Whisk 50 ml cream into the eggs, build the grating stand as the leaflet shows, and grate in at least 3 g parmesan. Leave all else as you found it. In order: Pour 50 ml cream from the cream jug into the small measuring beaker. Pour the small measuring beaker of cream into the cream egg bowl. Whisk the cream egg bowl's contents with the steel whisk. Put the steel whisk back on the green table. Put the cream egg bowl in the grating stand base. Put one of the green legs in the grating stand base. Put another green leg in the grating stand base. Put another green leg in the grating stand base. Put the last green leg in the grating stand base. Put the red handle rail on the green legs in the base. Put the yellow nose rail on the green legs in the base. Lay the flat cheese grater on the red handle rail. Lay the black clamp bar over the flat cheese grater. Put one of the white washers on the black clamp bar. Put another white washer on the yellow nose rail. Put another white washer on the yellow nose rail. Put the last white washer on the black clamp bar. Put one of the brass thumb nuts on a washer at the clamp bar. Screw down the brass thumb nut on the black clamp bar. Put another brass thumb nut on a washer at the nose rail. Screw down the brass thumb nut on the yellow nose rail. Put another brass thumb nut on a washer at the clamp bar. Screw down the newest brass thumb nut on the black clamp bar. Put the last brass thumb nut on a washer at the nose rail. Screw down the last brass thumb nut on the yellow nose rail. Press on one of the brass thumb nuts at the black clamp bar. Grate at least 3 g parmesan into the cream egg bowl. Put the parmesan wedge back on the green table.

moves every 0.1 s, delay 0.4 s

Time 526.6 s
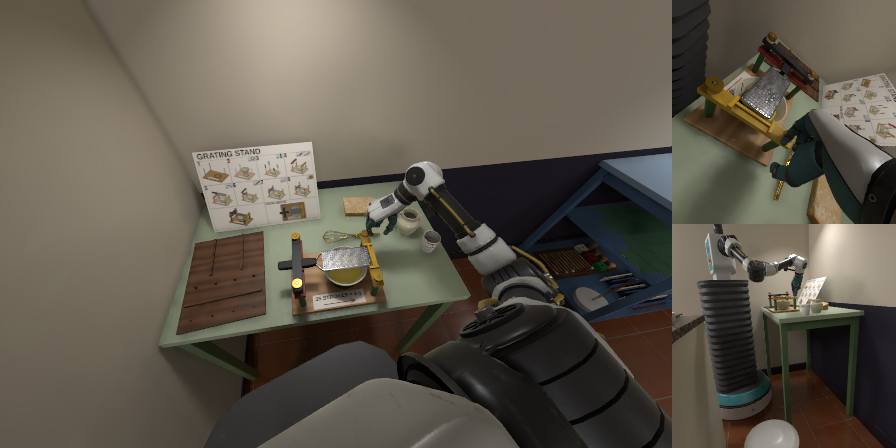C549 R532640361500600500401500485019t515522624i515567625m506544574r490540566l478539559e587605297 E474549

R515500519
R522499507i499497500
R521498491i500496500
R515498481i500496500
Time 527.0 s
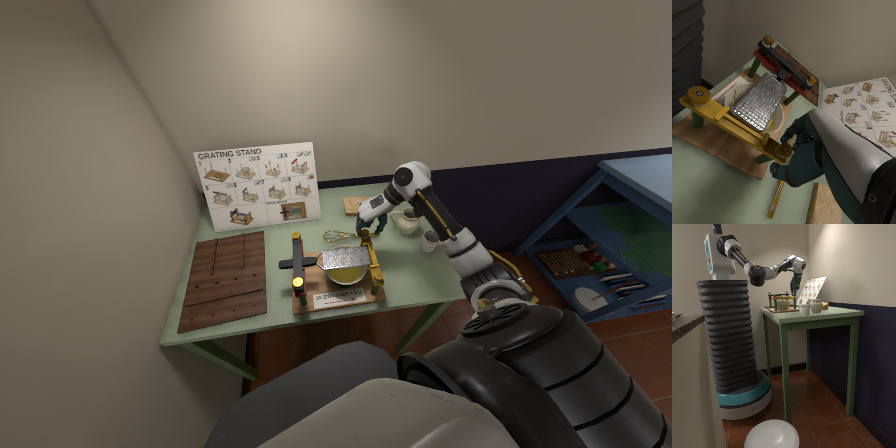C549 R527640365499600500401499484022t515522624i516575626m506544574r490540566l478539559e578609302 E474549

R507498481i501494499
Ri501498500
Ri501500500
Ri500501500
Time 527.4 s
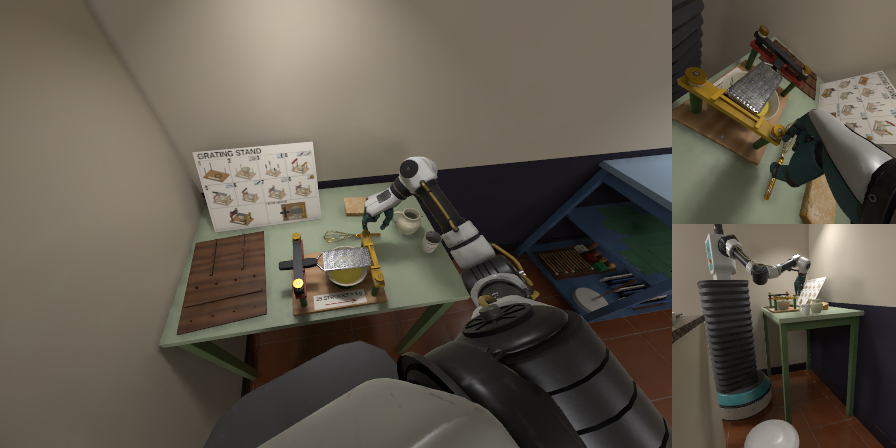C549 R534640367500600500401500485022t515522624i514574626m506544574r490540566l478539559e586605299 E474549

Ri500501500
hold
hold
R497499499i499502500
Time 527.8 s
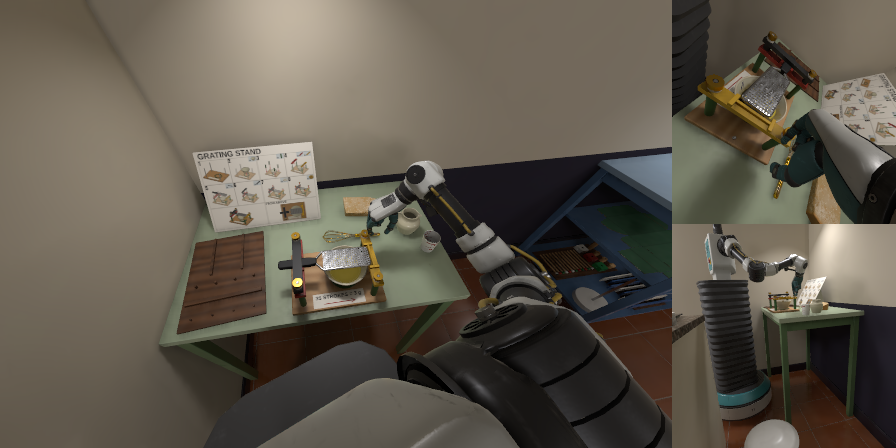C549 R535640364500600500401500485020t515522624i515570625m506544574r490540566l478539559e588603298 E474549

R495498499
R495498497
R495498495i499504501
R495499494
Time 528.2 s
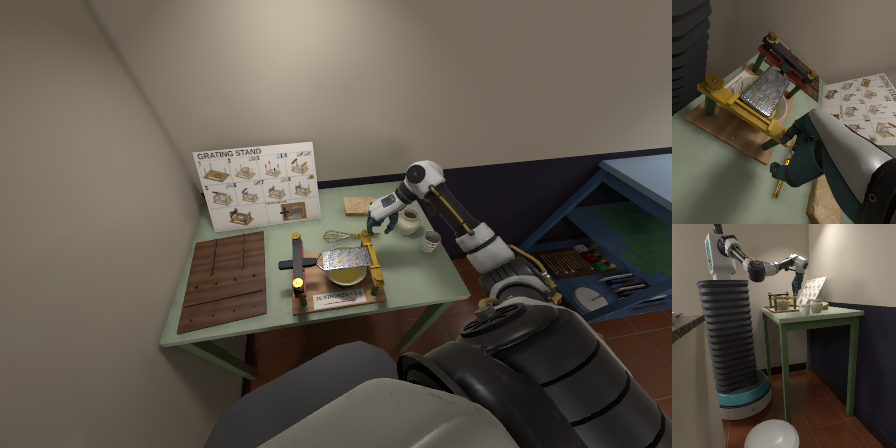C549 R535640364499600500401499485020t515522624i515570625m506544574r490540566l478539559e588603298 E474549

R494499494i500506501
R493499494i500507501
R491499494i499508501
R491499496i499509501
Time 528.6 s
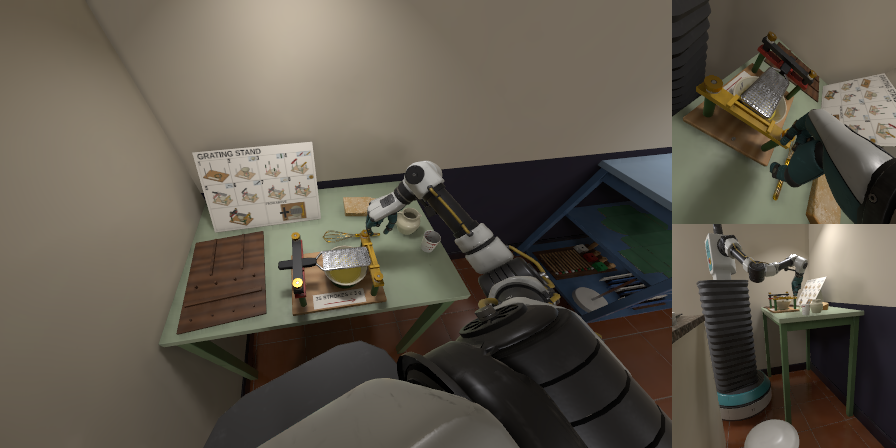C549 R534640363500600500401500485019t515522624i515568625m506544574r490540566l478539559e588604298 E474549

R490499498i499510501
R490499500i498511501
R490499502
R491499503i498509500
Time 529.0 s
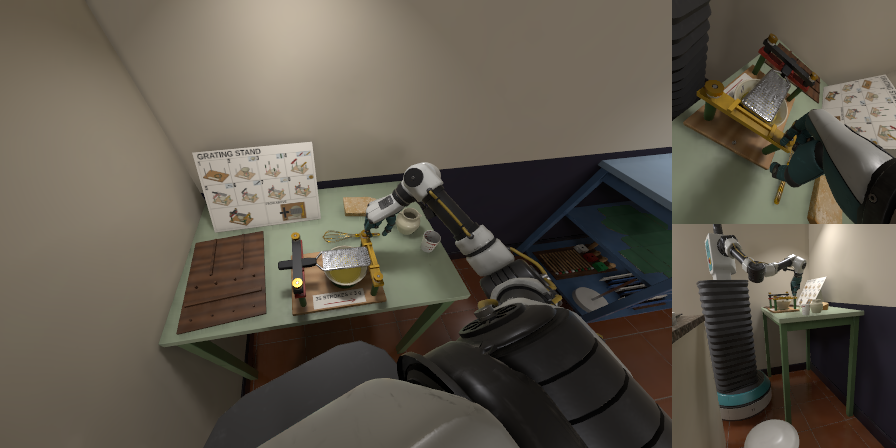C549 R532640361500600500401500485018t515522624i516567625m506544574r490540566l478539559e588604297 E474549

R492499504
R493498505i498506500
R494499506i499499500
R495499505i500494500
